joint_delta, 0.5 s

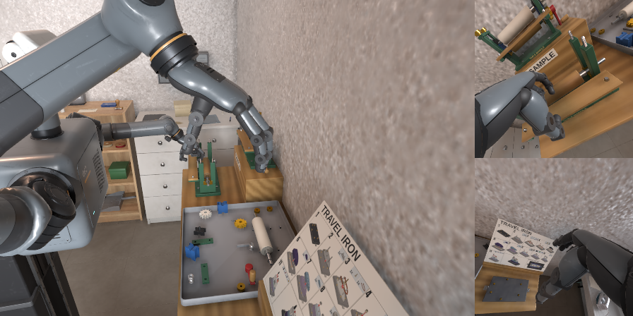R joints 39 122 10 120 111 -96 62, 412 -331 589, 0 0 -100, 91 -42 0, 96, tips 17 -13 122, 29 106 123, 6 107 125, -18 107 121. L joints -32 63 26 106 76 -53 -11, 417 581 124, 1 -1 -100, -100 5 -1, 28, tips 17 -16 108, 27 -77 109, 6 -43 75, -13 -40 66. Torso joints 756. Base. Camera 340 -730 775, 20 88 -44, 97 -22 1

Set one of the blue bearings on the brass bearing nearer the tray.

Rt500500500r500500500 L500500501500501499500530t500519515i502478516m500475540r500486537
